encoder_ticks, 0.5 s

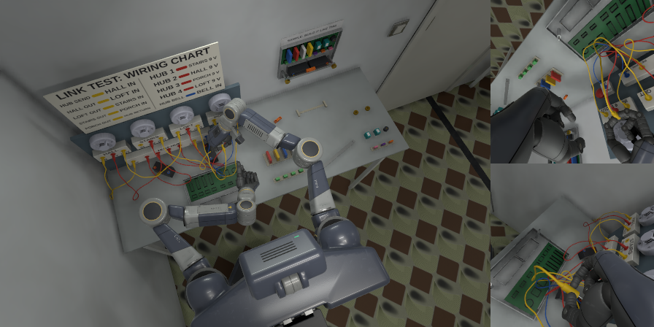R joints 4 95 -86 37 114 -83 -57, 595 3 292, -4 -17 -98, -1 99 -17, 1, tips 17 34 106, 19 55 108, 6 45 63, -10 43 56, -22 42 51. L joints 14 94 -94 120 36 -83 -71, 472 -31 340, 98 -17 0, 4 25 97, 16, tips 15 -25 124, 15 -69 125, 6 -43 74, -10 -40 66, -22 -39 60. Torso joints 690. Base. Camera 61 72 1474, 34 -10 -93, -36 -93 -3
2097,3127,1067,2470,3344,1102,1403,1,17,34,106,19,55,108,6,45,63,-10,43,56,-22,42,51,2206,3113,981,3409,2461,1106,1243,16,15,-25,124,15,-69,125,6,-43,74,-10,-40,66,-22,-39,60,690,0,0,2048

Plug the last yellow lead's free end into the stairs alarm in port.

2101,3128,1068,2476,3345,1102,1406,0,18,39,104,20,49,105,7,44,63,-10,44,55,-21,41,52,2207,3113,981,3410,2461,1107,1242,16,15,-25,125,15,-69,125,6,-43,74,-10,-40,66,-21,-39,60,690,0,0,2048
